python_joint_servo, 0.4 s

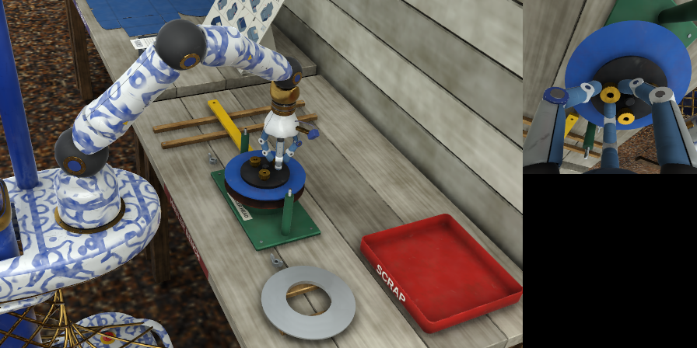R joints 27 35 38 96 -25 58 -164, 541 2 138, 0 0 -100, -100 -6 0, 27, tips 0 -21 146, 19 10 146, -19 11 147. Torso joints 495. Base. Camera -60 -1129 1063, 35 71 -61, 91 -40 6
arm.servo_j([0.477, 0.611, 0.667, 1.680, -0.437, 1.006, -2.856])
arm.gripper.move(0.027)
arm.move_thumb(0.000, -0.021, 0.146)
arm.move_index(0.019, 0.010, 0.146)
arm.move_middle(-0.019, 0.011, 0.147)
torso.move(0.495)
base.move(0.000, 0.000, 0.000)

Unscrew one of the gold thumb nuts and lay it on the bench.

arm.servo_j([0.336, 0.556, 0.462, 1.676, -0.287, 0.979, -2.057])
arm.gripper.move(0.032)
arm.move_thumb(0.000, -0.023, 0.146)
arm.move_index(0.020, 0.011, 0.146)
arm.move_middle(-0.021, 0.012, 0.147)
